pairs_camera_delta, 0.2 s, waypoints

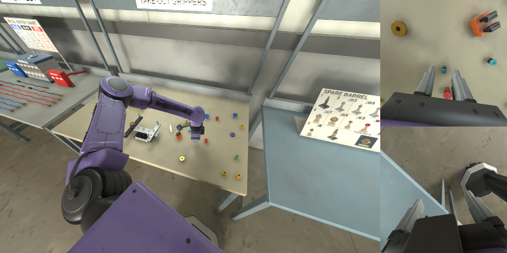R 525 351 286, 0 66 75, -75 50 -44, 94. L 30 85 757, -1 67 74, 5 -74 67, 37. Base. Head 34 48. Camera 669, 0 -66 -75

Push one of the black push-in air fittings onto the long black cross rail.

R: position x=-1 y=+0 z=+0 | L: position x=+3 y=+2 z=+1 rotation rx=+0.1 ry=+0.1 rz=-0.5 | base forward=+0 left=+0 turn_left=+0.0
